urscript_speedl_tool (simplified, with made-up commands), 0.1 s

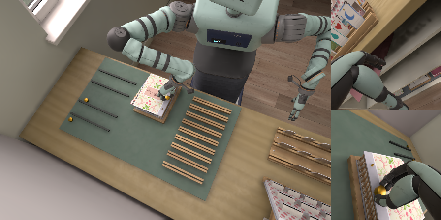R -90 978 463, 0 100 0, -97 0 -26, 18, tips 12 24 104, 18 55 105, 3 55 105. L 524 1112 426, 0 100 1, 27 -1 96, 81, tips 13 10 103, 18 -89 104, 3 -90 105. Base. Camera 1832, -10 92 37, 99 10 0

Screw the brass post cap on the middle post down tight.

right: speedl(in_tool([0.000, 0.000, 0.000, 0.00, 0.00, 0.00]), a=5)
right: rq_move(198)
right: set_thumb([0.000, 0.000, 0.000])
right: set_index([0.000, 0.000, 0.000])
right: set_middle([0.000, -0.021, 0.000])
left: speedl(in_tool([0.000, 0.000, 0.000, 0.00, 0.00, 0.00]), a=5)
left: rq_move(0)
left: set_thumb([0.000, 0.000, 0.000])
left: set_index([0.000, 0.000, 0.000])
left: set_middle([0.000, 0.000, 0.000])
set_base([0.000, 0.000, 0.00])
